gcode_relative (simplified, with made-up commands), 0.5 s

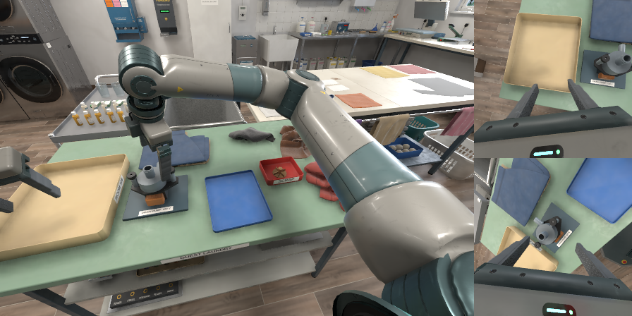R 604 -6 223, 31 12 -94, -92 -21 -33, 121. L 592 272 210, 40 3 -91, 6 -100 0, 77. Base. Head -25 40. Camera 133 -35 571, 69 -33 -64, -43 -90 0

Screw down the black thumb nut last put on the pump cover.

T1 G91 G1 X-15.1 Y-17.3 Z5.0 A-0.5 B-4.2 C4.8 S127.8
